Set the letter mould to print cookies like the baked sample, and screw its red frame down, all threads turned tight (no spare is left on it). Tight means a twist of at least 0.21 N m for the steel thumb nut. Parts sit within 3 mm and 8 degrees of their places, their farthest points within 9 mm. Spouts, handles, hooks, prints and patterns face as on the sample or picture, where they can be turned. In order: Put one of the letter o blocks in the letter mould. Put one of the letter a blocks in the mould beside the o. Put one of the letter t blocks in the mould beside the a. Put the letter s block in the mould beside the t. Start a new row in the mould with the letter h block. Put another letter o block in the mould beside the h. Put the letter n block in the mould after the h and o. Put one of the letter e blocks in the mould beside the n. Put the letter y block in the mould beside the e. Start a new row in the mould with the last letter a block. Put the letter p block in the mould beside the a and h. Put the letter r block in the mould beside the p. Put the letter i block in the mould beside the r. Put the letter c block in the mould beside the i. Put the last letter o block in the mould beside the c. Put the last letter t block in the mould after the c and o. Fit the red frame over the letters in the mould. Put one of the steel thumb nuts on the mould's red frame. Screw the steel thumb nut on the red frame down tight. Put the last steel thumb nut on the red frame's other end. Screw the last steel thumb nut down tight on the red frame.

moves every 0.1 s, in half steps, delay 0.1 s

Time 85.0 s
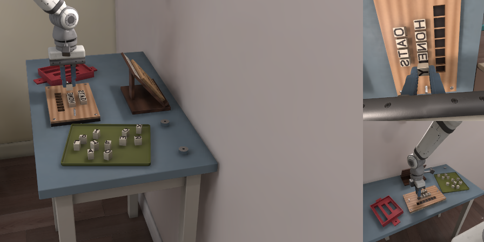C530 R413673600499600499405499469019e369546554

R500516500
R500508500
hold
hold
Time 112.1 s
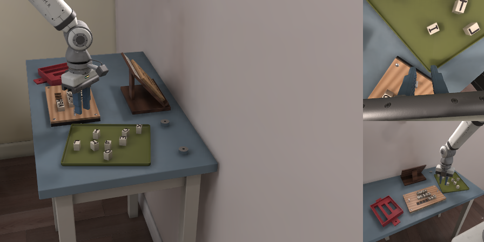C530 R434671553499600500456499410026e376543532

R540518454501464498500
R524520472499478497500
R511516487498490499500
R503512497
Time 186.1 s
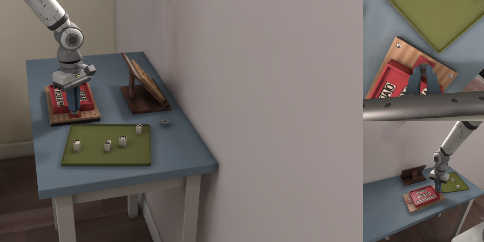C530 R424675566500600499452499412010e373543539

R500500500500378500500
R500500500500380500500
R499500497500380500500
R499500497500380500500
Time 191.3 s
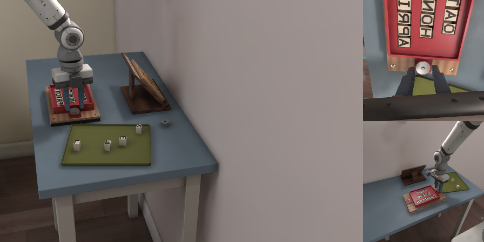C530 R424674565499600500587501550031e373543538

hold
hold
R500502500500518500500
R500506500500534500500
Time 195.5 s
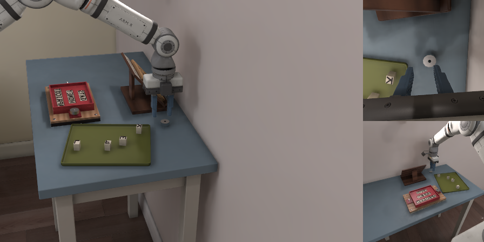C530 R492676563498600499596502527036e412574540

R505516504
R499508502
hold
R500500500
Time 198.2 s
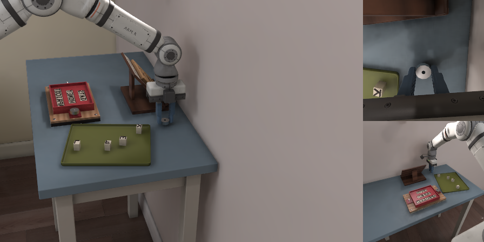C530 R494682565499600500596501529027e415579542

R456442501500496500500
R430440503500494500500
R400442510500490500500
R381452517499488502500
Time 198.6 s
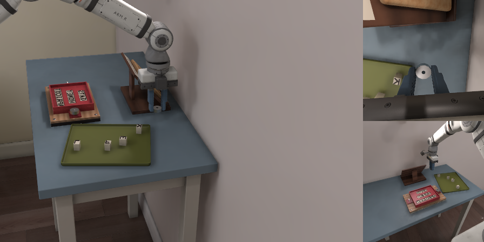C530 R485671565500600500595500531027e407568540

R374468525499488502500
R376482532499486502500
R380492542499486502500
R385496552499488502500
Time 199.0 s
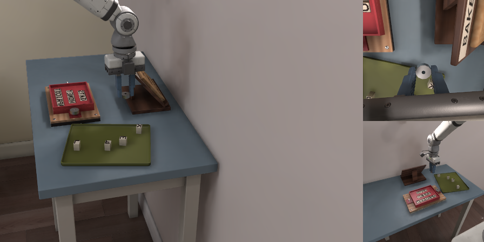C530 R460663570500600499592500540027e389552541

R391500560500488500500
R397500568502486501500
R400500577501486503500
R406500585499486502500
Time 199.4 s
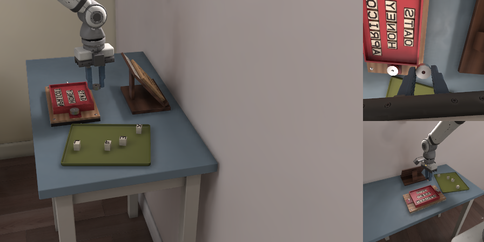C530 R436663582500600499587500549027e375545544

R412504594499486502500
R418510600502488501500
R430520595502490501500
R446526586502490501500
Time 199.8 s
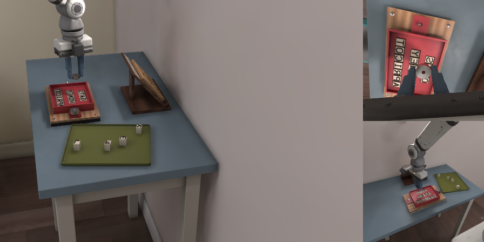C530 R417664601500600499582501557027e367545551

R465530562
R480530538499496502500
R491524516
R498516506
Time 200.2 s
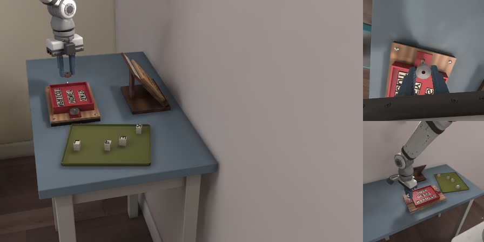C530 R408670615500600499579501561027e367548560

R500508500
hold
hold
hold
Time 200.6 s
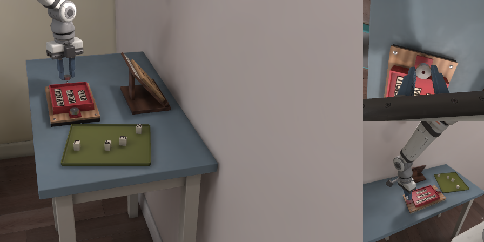C530 R408672615499600499579501561027e367549562

R501500498
R501502496
R501506496501500498500
R501508498
R498510499
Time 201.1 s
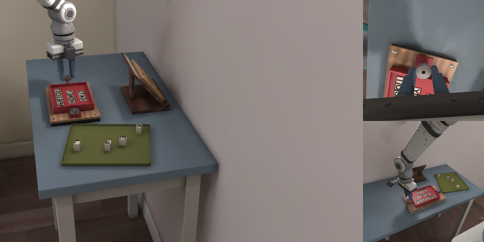C530 R408673615500600499579501561027e368549562

R498512499
R500514500
R500510500
R500508500
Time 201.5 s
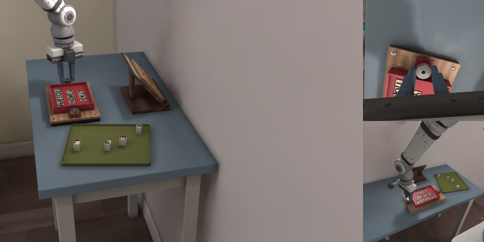C530 R408676615500600499579501561027e368550563

R500508500
hold
R500500500
hold
hold
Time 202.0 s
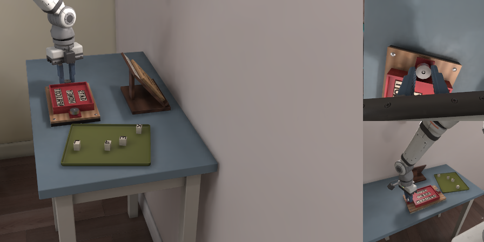C530 R408677615500600499579501561027e369551563

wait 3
R502500501500514500500
R502500501500530500500
R502500501502544501500
R502500501500554500500
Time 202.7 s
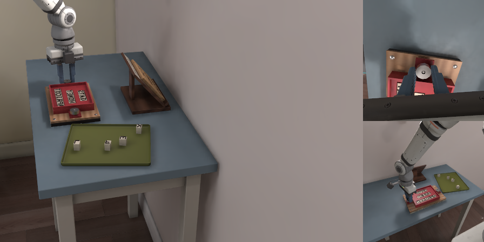C530 R408677615500600499587501550027e369551563

R502500501500560500500
R502500501500560500500
R502500501500552500500
R502500501500540500510
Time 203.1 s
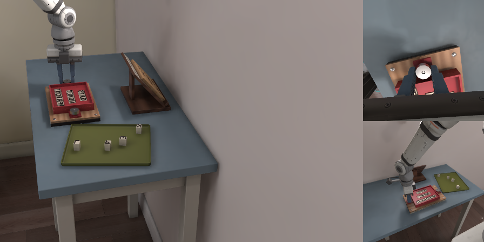C530 R408677615499600499599501515027e369551563

R502500501500522500504
hold
hold
R500498500
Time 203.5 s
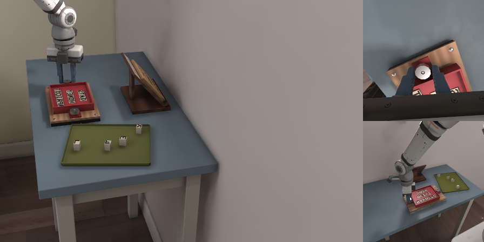C530 R408677615499600499600501496031e369551563

R500492500
R500486500500496500500
R498486499500478500500
R498490499500454500480
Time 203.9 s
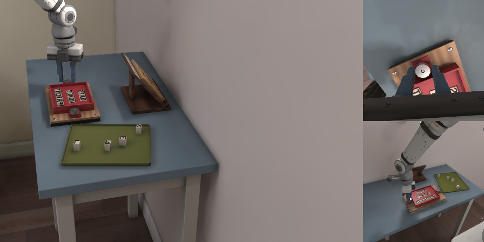C530 R408675615499600499600501499031e369550563

R500496500500426500500
R502498501500408500500
R500500500500400500500
R500500500500398500500
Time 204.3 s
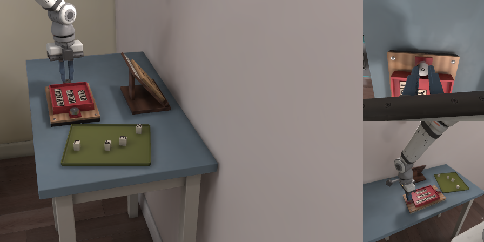C530 R408674615499600499585501553012e368550562

R500500500502398501500
R500500500502398501500
R500500500500398500500
R500498500501398498500
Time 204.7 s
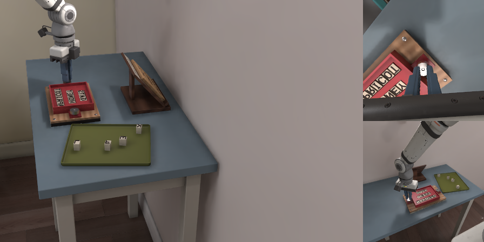C530 R408674615499600499525501597011e368550562

R500500500500398500500
R498500499500402500500
R500502500500416500500
R500500500500438500500
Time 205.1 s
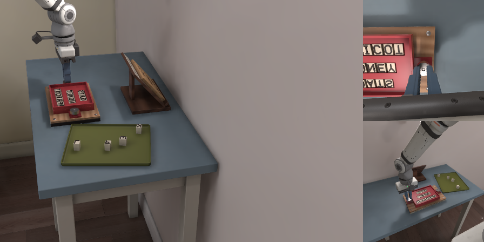C530 R408674615500600499455501589011e368550562

R500500500500466500500
R500500500
hold
hold
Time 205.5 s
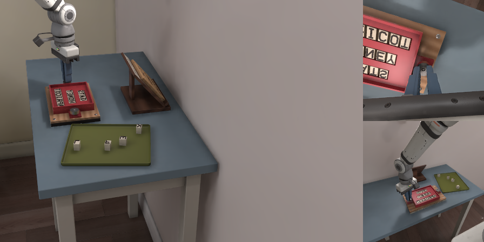C530 R408674615500600499436501577011e368550562

R500510500500526500500
R500518500500558500500
R500516500500588500500
R500516500500610500500
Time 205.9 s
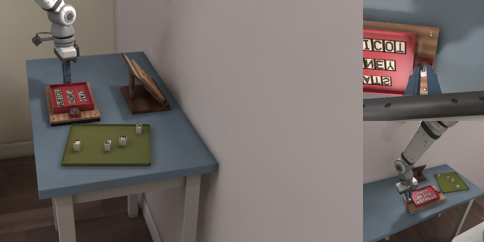C530 R408675615500600499460500592011e368550563

R500516500500620500500
R500516500500622500500
R499516502500622500500
R499516502500622500500
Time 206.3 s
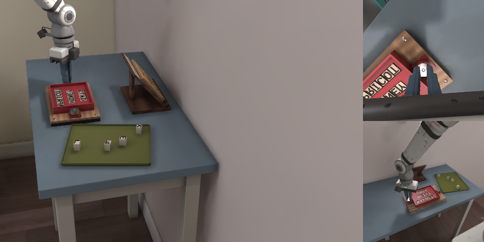C530 R408675614500600499534501594011e368550563

R499516502500622500500
R501516503500622500500
R501516503500622500500
R501516503500622500500
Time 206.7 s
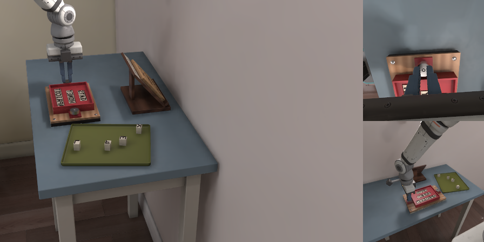C530 R408675614500600499597500523011e368550563

R501516503500622500500
R503516503500624500500
R504516501500624500500
R504516501500622500500
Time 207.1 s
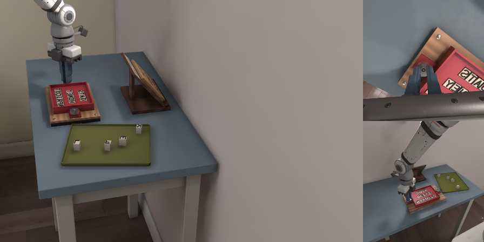C530 R408675614500600499578500438011e368550563

R504516501500622500500
R504516501500622500500
R504516501500622500500
R504516499500622500500
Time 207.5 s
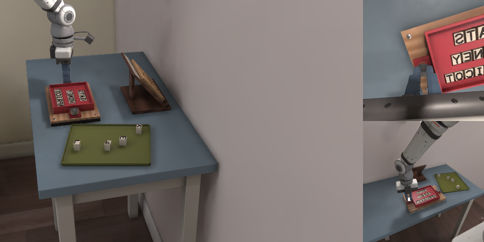C530 R408675615500600499512500401011e368550563

R504516499500622500500
R503516499500622500500
R503516499500622500500
R503516499500622500500
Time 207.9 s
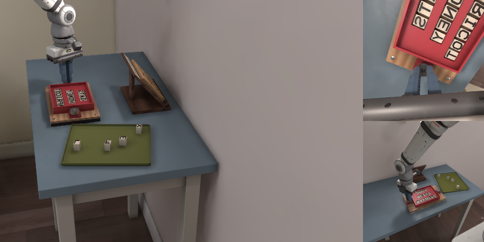C530 R408675615500600500423500436011e368550563

R503516499500622500500
R503516499500620500500
R501510498500600500500
R501506498500572500500
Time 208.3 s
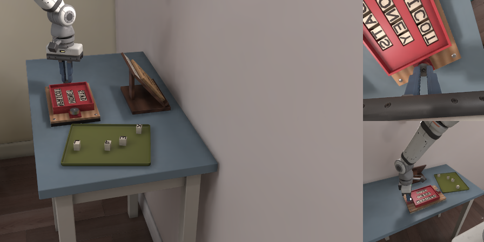C530 R408675615500600500400500508011e368550563

R501500498500516500500
R501496498500460500500
R500496500500416500500
R500498500500392500500
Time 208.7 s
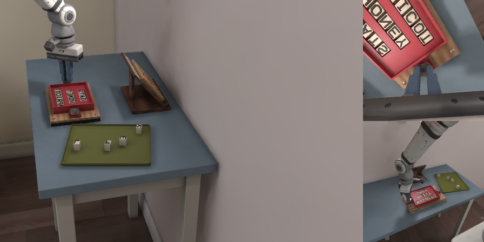C530 R408675615500600500403500523011e368550562

R500500500500382500500
R500500500500378500500
R500500500500378500500
R500500500500380500500
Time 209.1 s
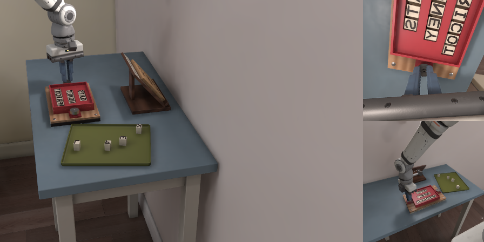C530 R408675615500600500418499443011e368550562

R500500500500380500500
R500500500500378500500
R500500500500378500500
R500500500500380500500
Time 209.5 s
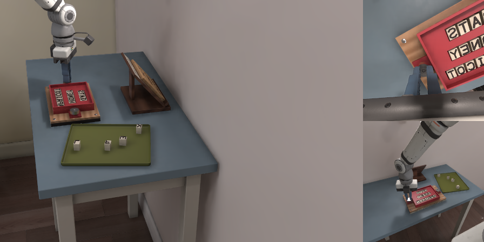C530 R408675615500600499504499400011e368550562

R500500500500380500500
R498500499500380500500
R498500499500378500500
R500500500500378500500
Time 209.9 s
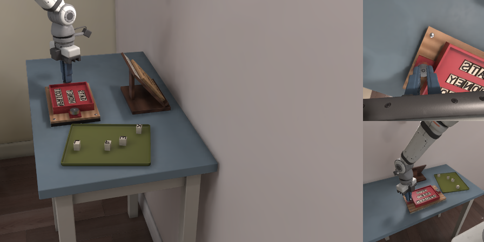C530 R408675615500600499580500440011e368550562

R500500500500380500500
R500500500500380500500
R500500500500378500500
R500500500500378500500
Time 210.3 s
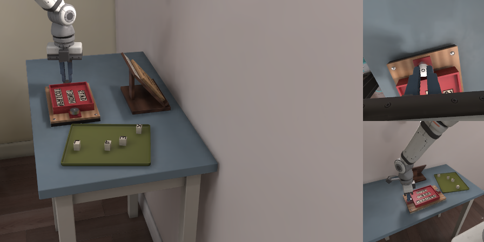C530 R408675615500600499597501525011e368550562

R500500500500380500500
R500500500500380500500
R500500500500378500500
R500500500502378501500
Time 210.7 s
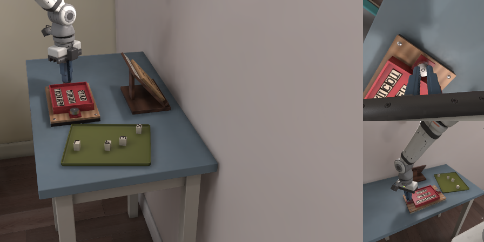C530 R408675615500600499542501591011e368550563

R500498500502380501500
R501500498500384500500
R501504498500402500500
R500506500500426500500
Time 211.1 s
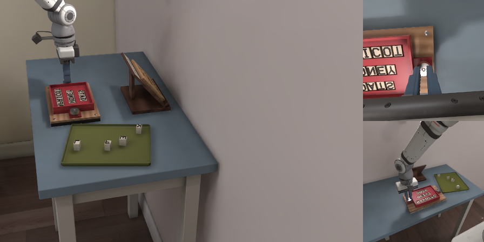C530 R408675615499600499458501591011e368550562

R500504500500458500500
hold
hold
hold
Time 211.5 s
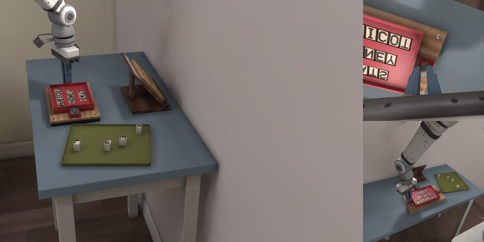C530 R408675615500600499436500577011e368550563

R500510500500528500500
R500516500500558500500
R500516500500590500500
R499516502500612500500
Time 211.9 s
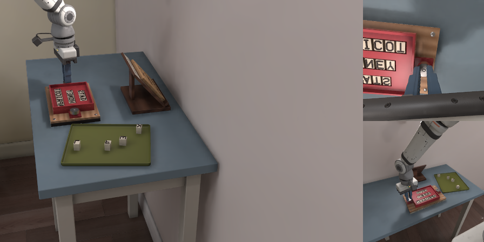C530 R408675614500600500459500591011e369550563

R499516502500622500500
R499516502500624500500
R499516502500624500500
R501516503500624500500
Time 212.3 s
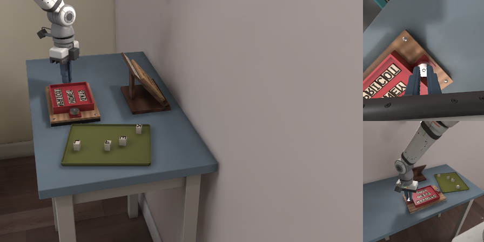C530 R408675614500600499544501590011e368550563

R501516503500624500500
R501516503500624500500
R501516503500624500500
R501516503500624500500
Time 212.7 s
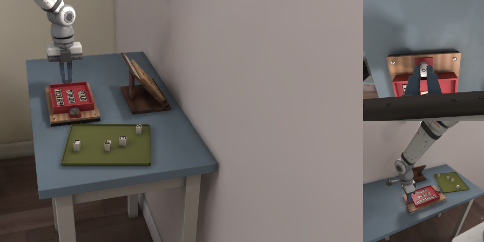C530 R408675614500600499597500523011e368550563

R504516501500624500500
R504516501500624500500
R504516501500624500500
R504516501500624500500
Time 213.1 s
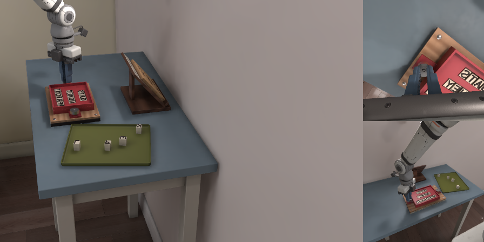C530 R408675615500600499579500438011e368550563

R504516499500624500500
R504516499500622500500
R504516499500622500500
R503516499500624500500
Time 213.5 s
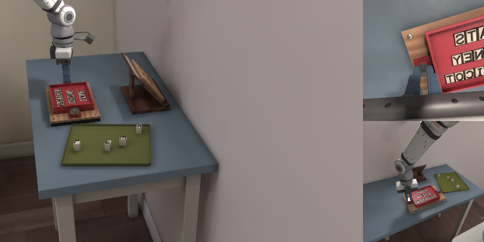C530 R408675615500600500502500400011e368550563

R503516499500624500500
R503516499500624500500
R503516499500624500500
R503516499500624500500
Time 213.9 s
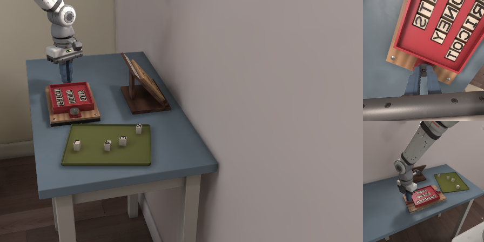C530 R408675615500600500431500427011e368550563

R501516498500624500500
R501516498500620500500
R501510498500602500500
R501506498500574500500
